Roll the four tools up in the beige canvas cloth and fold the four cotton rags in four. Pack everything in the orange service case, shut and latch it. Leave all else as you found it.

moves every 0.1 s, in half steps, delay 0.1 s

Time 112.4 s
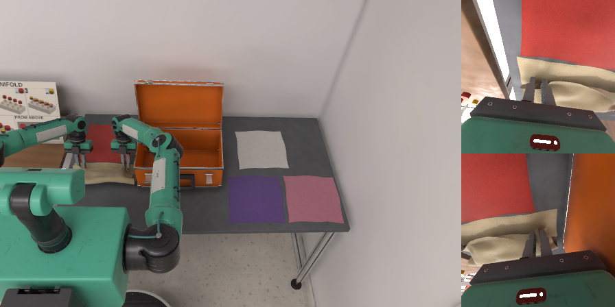C550 R404826492501591458600500501020e461740449 L354826491500591458600500501022e307743439

hold
hold
hold
R502496498 L500494500
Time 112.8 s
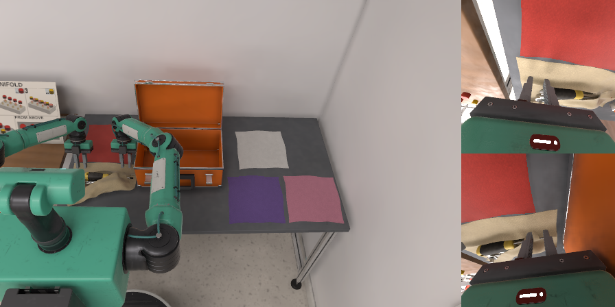C550 R404826492501591458600500501022e461740449 L354826491500591458600500501022e307743439

R502492502502500500503 L500490502502500500503
R502488508504500500500 L500486508504500500500
R504484512504500500506 L500484512504500500500e512488504
R504484514506500500500 L500482514506500500500
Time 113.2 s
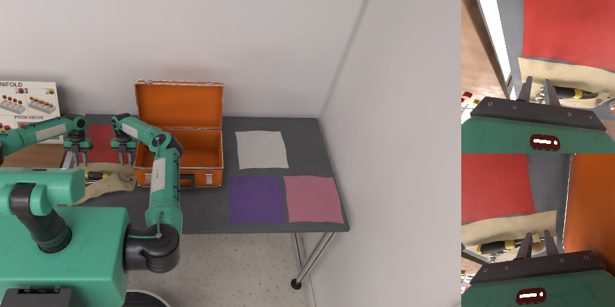C550 R404824493501591460600500501028e461739449 L353824493500591459600500501025e307742439

R504484514508500500507 L498482514506500500510
R504490512510500500500 L496488512508500500500
R504498508510500500505 L496494510512500500505
R502502502510500500500 L498500506510500500500
